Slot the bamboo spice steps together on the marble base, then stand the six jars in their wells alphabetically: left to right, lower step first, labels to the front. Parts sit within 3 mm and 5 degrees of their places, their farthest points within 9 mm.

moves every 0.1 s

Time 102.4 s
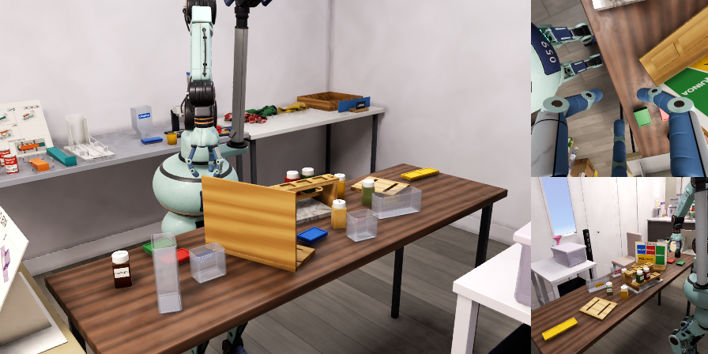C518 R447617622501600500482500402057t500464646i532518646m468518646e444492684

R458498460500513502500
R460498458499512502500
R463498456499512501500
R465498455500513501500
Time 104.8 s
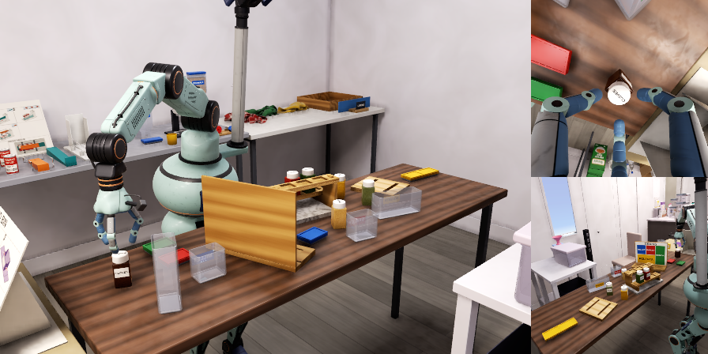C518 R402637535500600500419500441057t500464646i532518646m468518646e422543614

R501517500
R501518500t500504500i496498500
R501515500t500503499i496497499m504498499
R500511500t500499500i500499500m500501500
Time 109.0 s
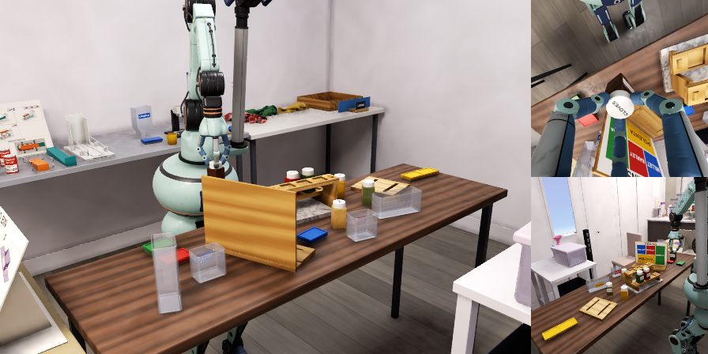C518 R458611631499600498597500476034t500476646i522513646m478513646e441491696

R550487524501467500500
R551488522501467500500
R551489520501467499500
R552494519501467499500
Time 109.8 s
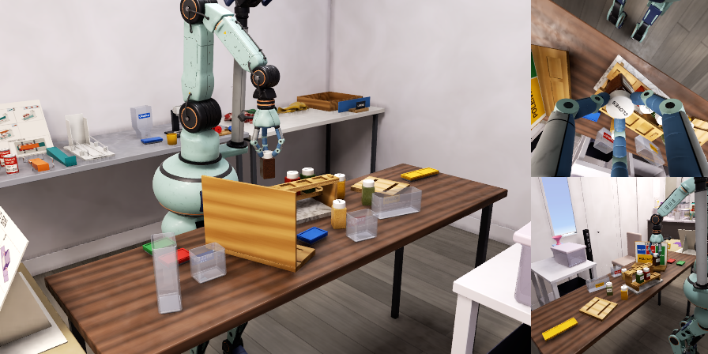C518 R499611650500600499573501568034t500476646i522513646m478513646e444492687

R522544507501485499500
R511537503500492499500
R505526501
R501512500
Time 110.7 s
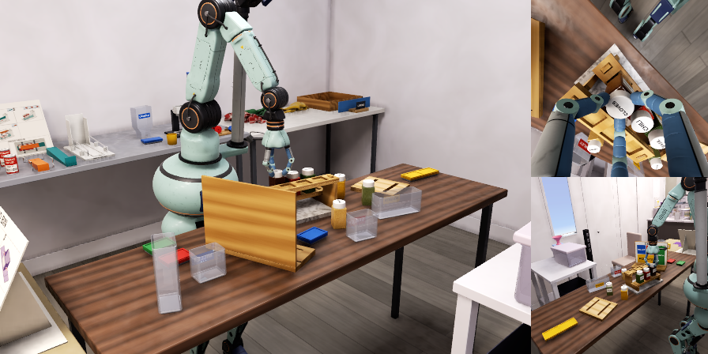C518 R504627653501600499563500578034t500476646i522513646m478513646e458496679

R500503498502499500500
R500505498
R501505499
R500505501
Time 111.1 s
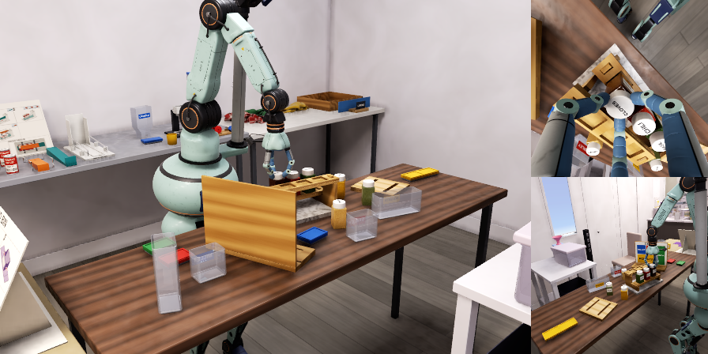C518 R505629652501600501562499578034t500476646i522513646m478513646e460497677

R500504501
R500504500
R500504500
R500503500
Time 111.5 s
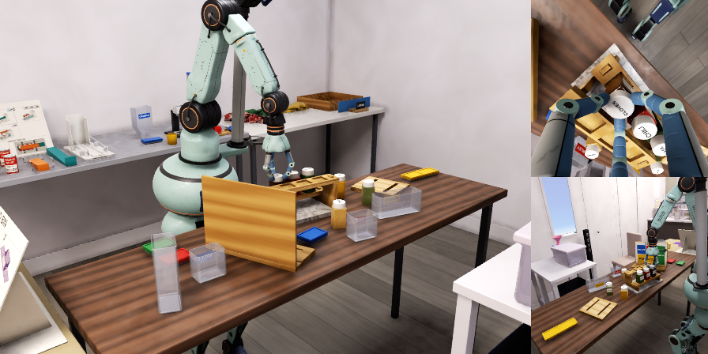C518 R505631652501600501562499578034t500476646i522513646m478513646e461497676

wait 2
R499500500
Rt500511496i486492494m514491494
R499500501t500504498i495497498m505497498
Rt500499500i501501500m499501500
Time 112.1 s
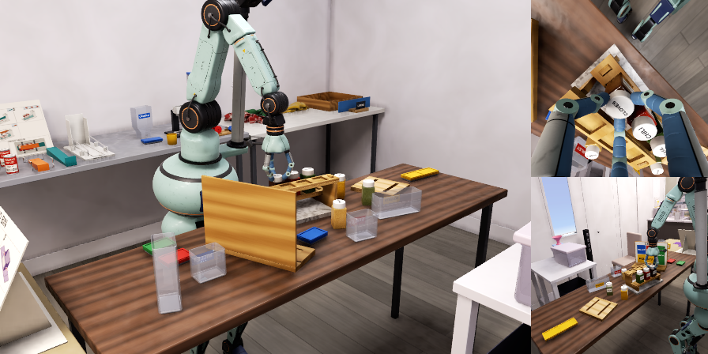C518 R504631653501600501562499578035t500475647i522513646m478513646e461497676

Rt500497500i503502500m498502500
Rt500495500i504502500m496502500
Rt500492500i506503500m494503500
Ri504502500
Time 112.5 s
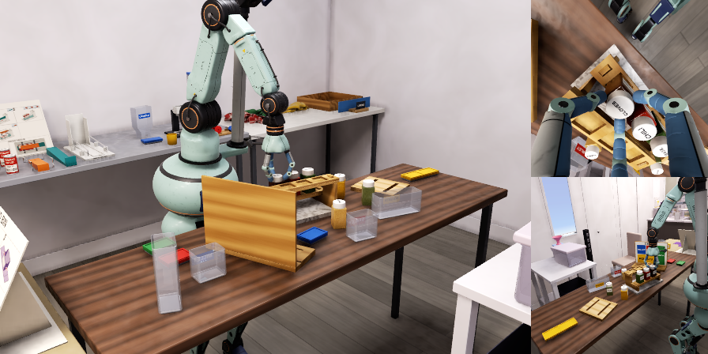C518 R504631653501600501562499578047t500469647i527516646m473516646e461497676

Rt500497500m497501500
hold
hold
R500491500
R501481499t500496500i503502500m497502500
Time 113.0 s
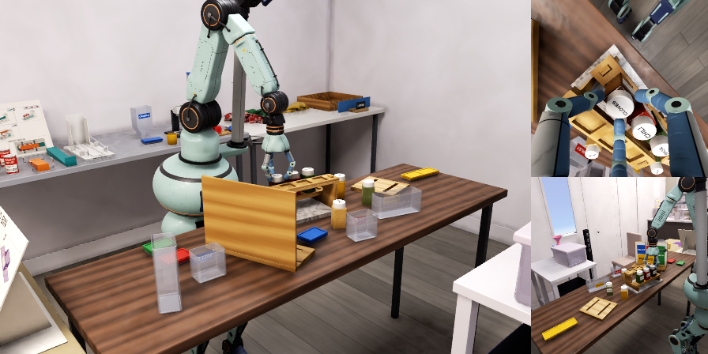C518 R504630653501600501562499578050t500467647i528517646m471516647e460497677

R505475496500502500500
R512474493500507500500t500497500
R523483487500519500500
R531493481501530500500
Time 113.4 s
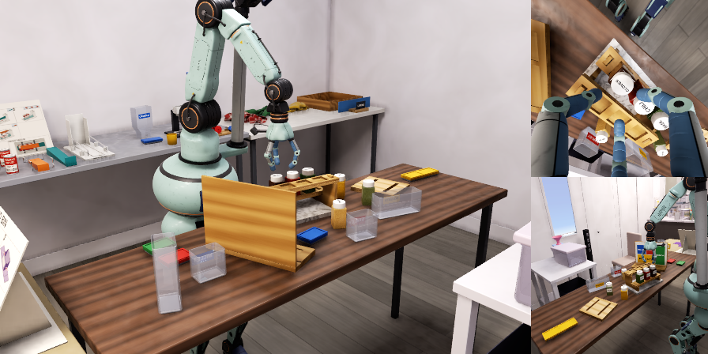C518 R510620650501600501572499569057t500464647i531518646m468518647e457495679

R535501478501535500500
R535505478500536500500
R535508479500537500500
R534510480500536500500
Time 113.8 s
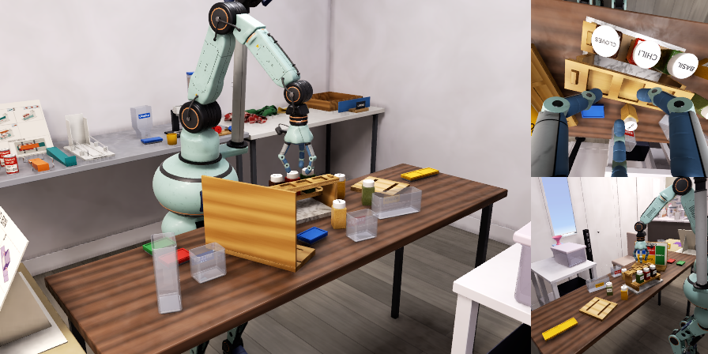C518 R525622641500600501598499522057t500464647i531518646m468518647e469501672

R535511480500537500500
R534511480500537500500
R534512480499536499500
R533513480499535499500
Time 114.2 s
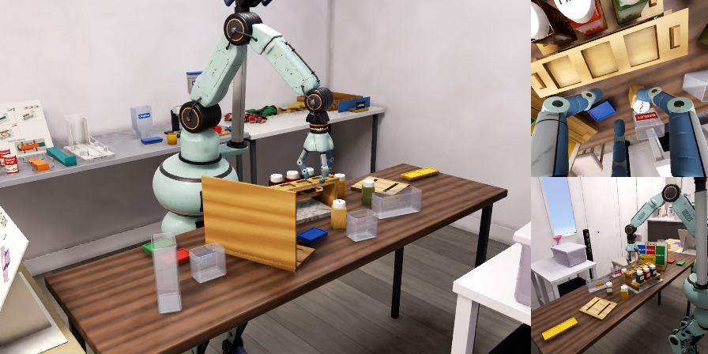C518 R541627632500600501594500467057t500464647i531518646m468518647e481510665

R533515480500533499500
R531517481500529500500
R524517486500518500500
R514514492499506499500
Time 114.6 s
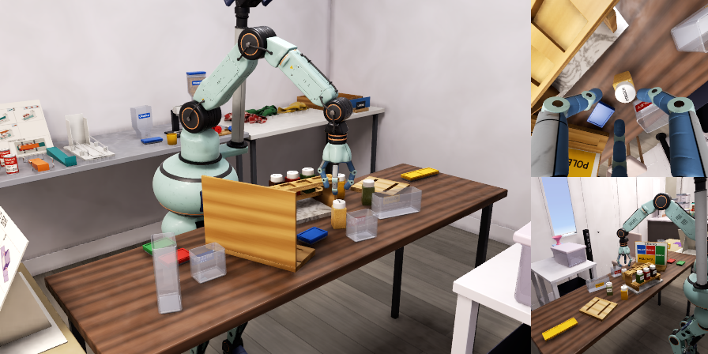C518 R554633625500600501574501432057t500464647i531518646m468518647e492521659

R506508497499501499500
hold
R500500500
hold
R500501500
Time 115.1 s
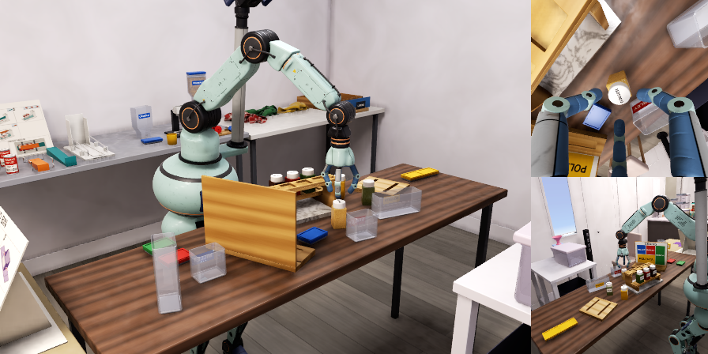C518 R555636624500600500573500432057t500464647i531518646m468518647e494523658

R500506500
R499511499t500505500i496498500m504498500
R500516499
R500518499i496498500m504498500
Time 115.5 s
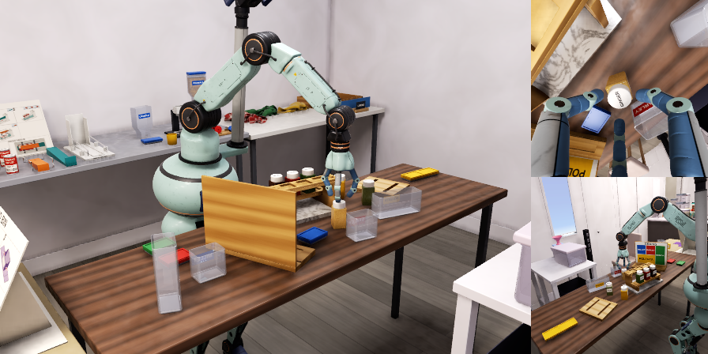C518 R555640623501600500573500432051t500467647i529517646m470517647e495525657

R500516500t500504499i495497499m505497499
R500511500t500501500i501500500m501500500
R500505500i500500501
Ri501500501m499500501
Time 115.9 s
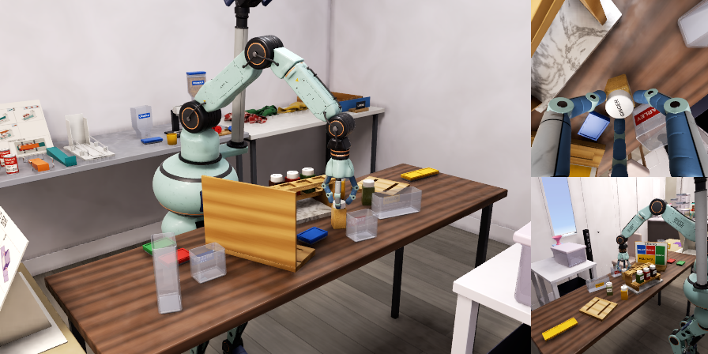C518 R555645623500600500573500432046t500469646i527516646m473516646e497527656

R500500500t500505500i496497500m505497500
Rt500505500i491495500m509495500
Rt500505500i495497500m505497500
Rt500505500i496498500m504497500
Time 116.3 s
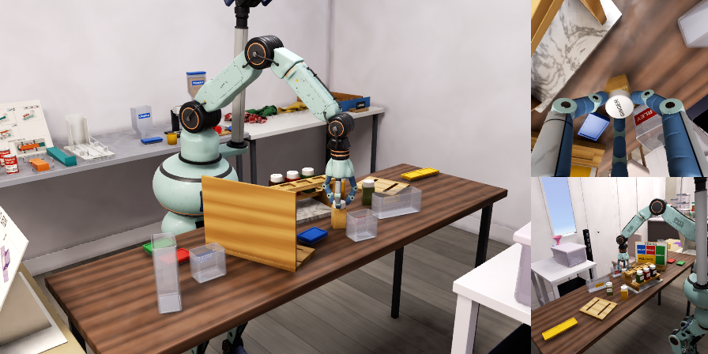C518 R555645623501600500573500432037t500473647i523513647m477513647e497527656

Rt500504499i496498498m505497498
Rt500509496i488493494m512493494
Rt500514493i481489490m519489490
Rt500515493i481489490m520489490
hold
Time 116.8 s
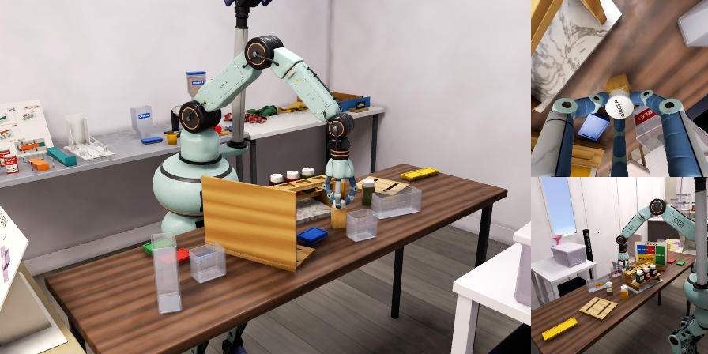C518 R555645623501600500573500432034t500475646i522512646m479512646e497527656

Rm519490491
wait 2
R500492500
R500483500500499500500
R499475501500491500500
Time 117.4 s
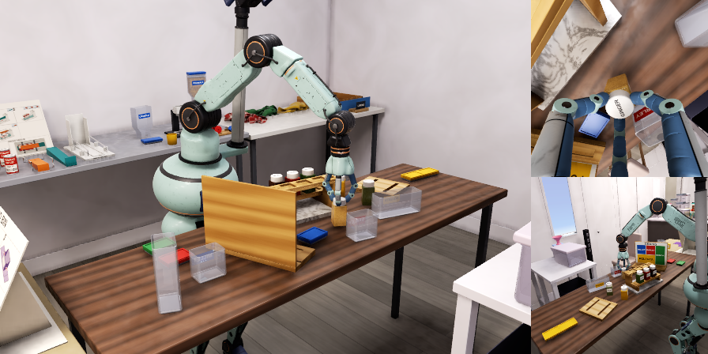C518 R555642623501600500573500432034t500475646i522513646m479512646e496525657

R499469502500481500500
R499469504500475501500
R499471505499471501500
R498473506500469500500
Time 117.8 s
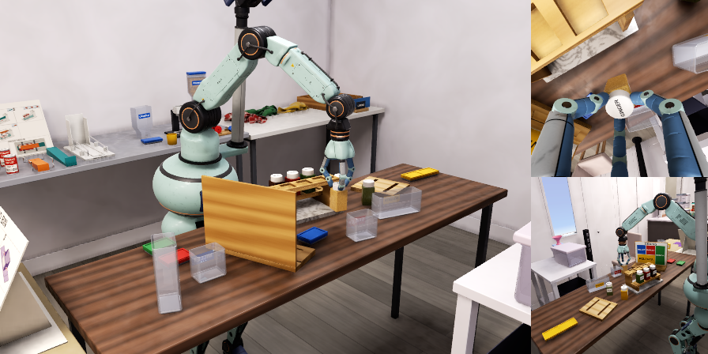C518 R555629625500600500592500462034t500475646i522513646m479512646e491519660

R497473507500469500500
R495474509500469500500
R495475512500470500500
R494477515500469501500
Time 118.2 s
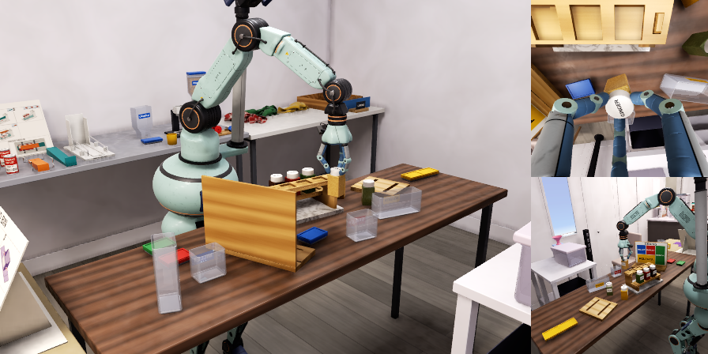C518 R553617629501600500600499508034t500475646i522513646m479512646e485513665

R494478516500469501500
R493481519500470500500
R492483521500469500500
R491486523500469501500
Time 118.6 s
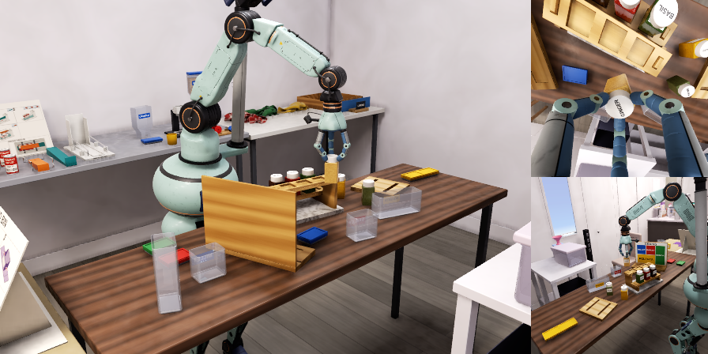C518 R550609637501600500585499552034t500475646i522513646m479512646e479507670

R491488523500469501500
R491491524500469500500
R490494525500470500500
R490501525500473500500
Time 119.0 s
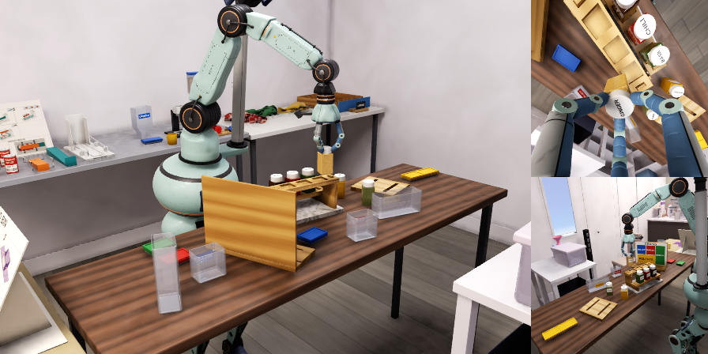C518 R545605647501600500553500585034t500475646i522513646m479512646e473502675

R491509523500477501500
R494514515500486501500
R497515507
R499510502
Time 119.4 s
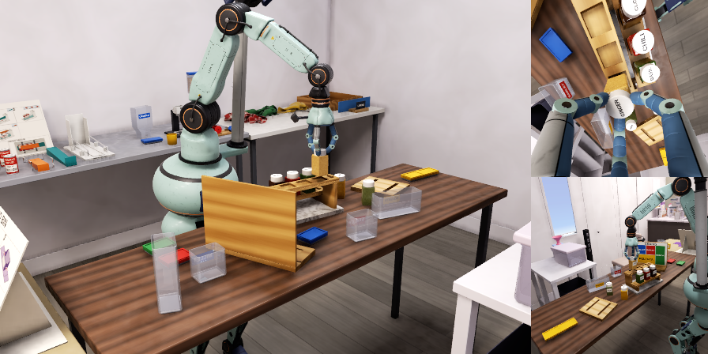C518 R542610654500600499532501595034t500475646i522513646m479512646e472501677

hold
R500500500
hold
hold
R500502500501500500500
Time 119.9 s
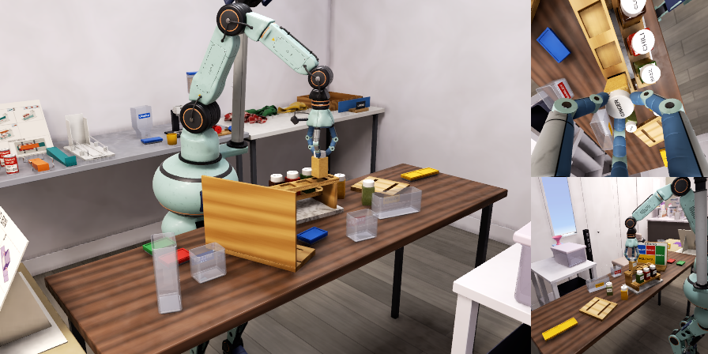C518 R542611654500600500533500595034t500475646i522513646m479512646e473501677

R500504499502499500500
R501505499
R501505499
R500505500
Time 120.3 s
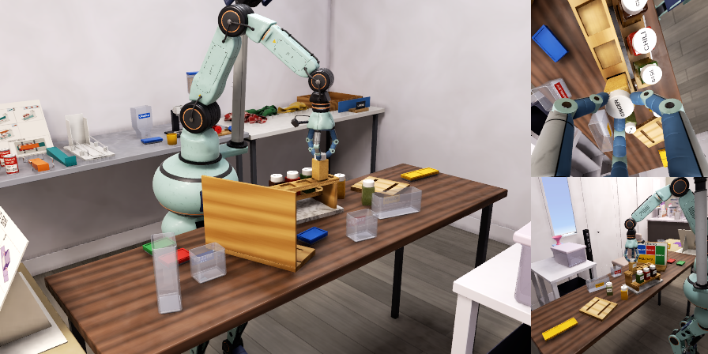C518 R542613654500600501532499595034t500475646i522513646m479512646e474502676

R499505500
R500505500
R500505500
hold
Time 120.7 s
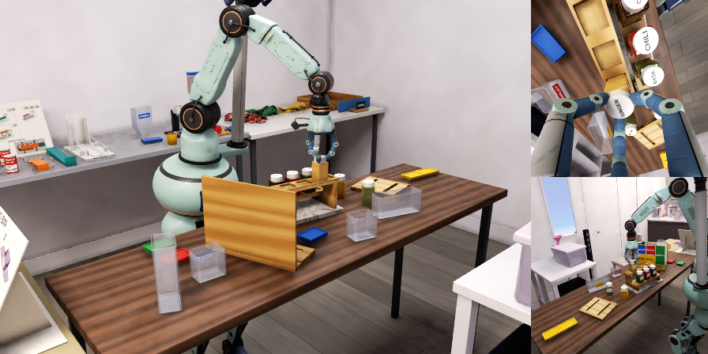C518 R542615654500600501532499595034t500475646i522512646m479512646e475503676

hold
R500501500t500510496i485492493m514492493
Rt500503499i495497498m505497498
Rt500499500i501500500m499501500
Rt500497500i503502500m497502500
Rt500495500i504502500m496502500
Rt500493500i505503500m494504500
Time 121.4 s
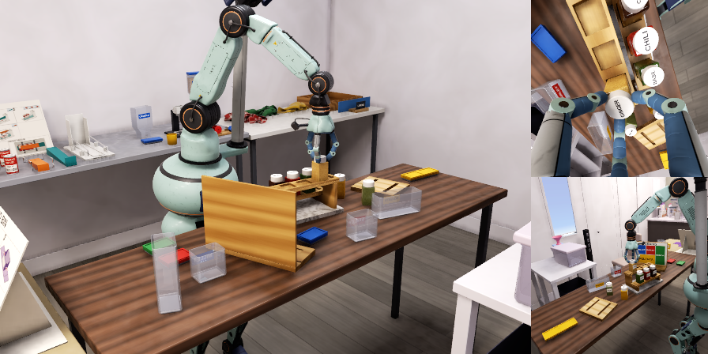C518 R542616654500600501532499595042t500471646i525514646m475514646e475503676

Rt500495500m495503500
R500499500
Rm499500500
hold
hold
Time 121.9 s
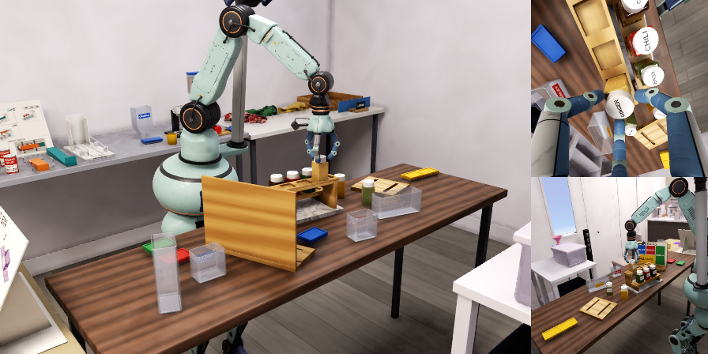C518 R542615654500600501532499595050t500467646i529516646m471517646e475503676

R500492500
R500482501t500497500i503502500m497502500
R502475505
R507474511
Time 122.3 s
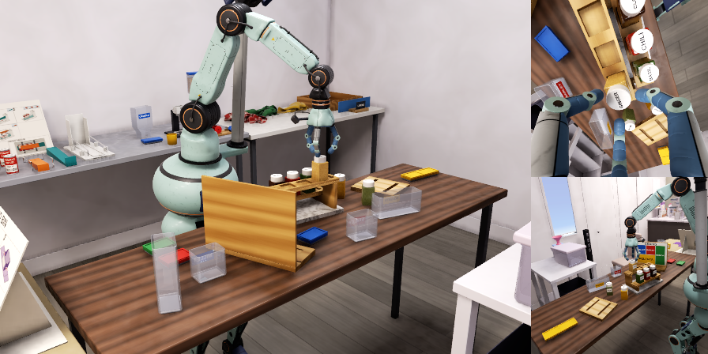C518 R542609655500600501532499595054t500465646i530517646m470517646e472501677

R515482524500499500500
R522494536500498500500
R526504542500498500500
R527511543500498499500
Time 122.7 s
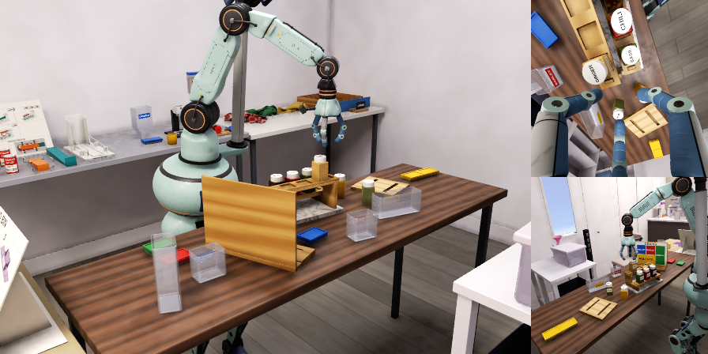C518 R551605669500600501530499595057t500464646i532518646m468518646e475502681

R526518543501497499500
R524524540
R522532535500498500500
R518539529500497500500
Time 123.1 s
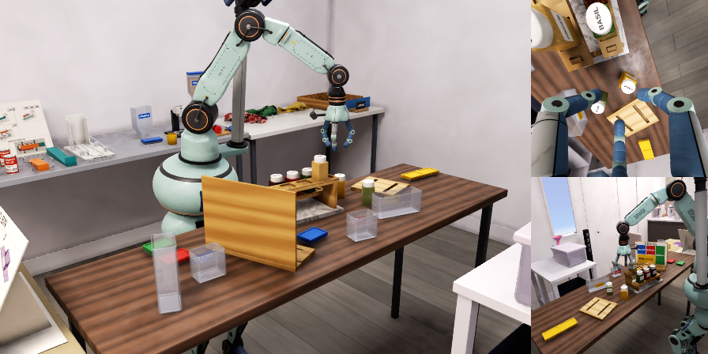C518 R561615686500600501526500596057t500464646i532518646m468518646e487507686

R513544521
R508544513500498499500
R503535506
R501523502
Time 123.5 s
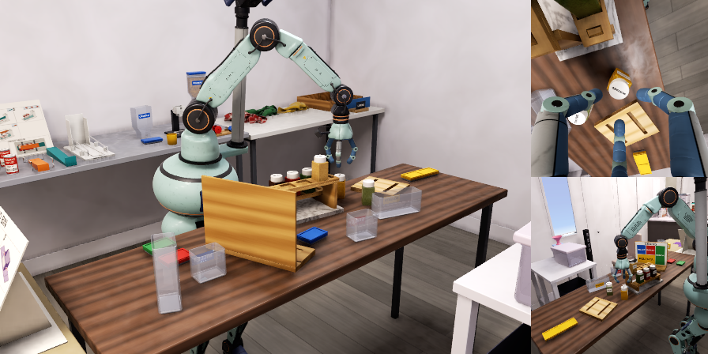C518 R564633693500600500524500597057t500464646i532518646m468518646e497515689

R500511500
hold
hold
hold
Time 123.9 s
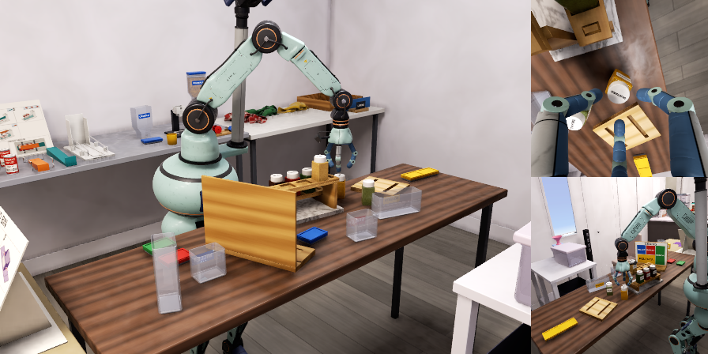C518 R564636693500600500524500597057t500464646i532518646m468518646e499516689

R500506499
R499512499t500504500i496498500m504498500
R500516499
R500517499i496498500m504498500
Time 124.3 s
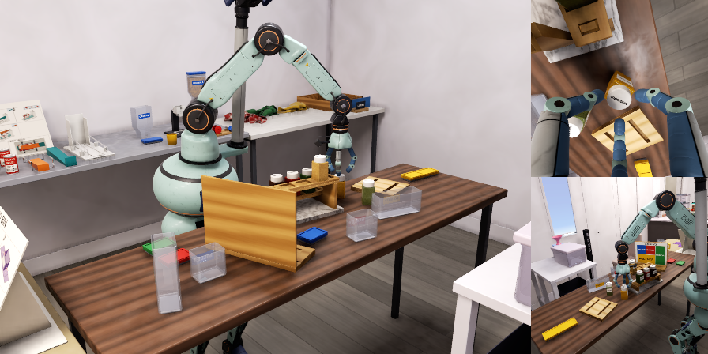C518 R564641693500600500523500597050t500467646i529517646m471517646e501518688

R500516499t500503500i496497499m505497499
R500511500500501500500t500499500i500499500m500499500
R500506500t500504499i494497498m506496498
Rt500500501i501501501m499501501
